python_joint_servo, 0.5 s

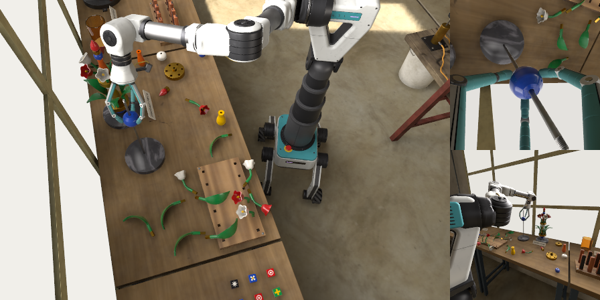R joints 113 14 93 95 90 87 68, 463 -694 275, 37 2 -93, 93 5 37, 48, tips 0 -29 199, 28 15 199, -26 15 199. Torso joints 402. Base. Camera 1117 -301 1289, -49 -5 -87, -12 99 1
arm.servo_j([1.977, 0.239, 1.629, 1.663, 1.565, 1.521, 1.185])
arm.gripper.move(0.048)
arm.move_thumb(0.000, -0.029, 0.199)
arm.move_index(0.028, 0.015, 0.199)
arm.move_middle(-0.026, 0.015, 0.199)
torso.move(0.402)
base.move(0.000, 0.000, 0.000)

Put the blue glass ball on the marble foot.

arm.servo_j([1.826, 0.271, 1.828, 1.705, 1.734, 1.384, 1.077])
arm.gripper.move(0.033)
arm.move_thumb(0.000, -0.018, 0.197)
arm.move_index(0.013, 0.007, 0.196)
arm.move_middle(-0.012, 0.008, 0.196)
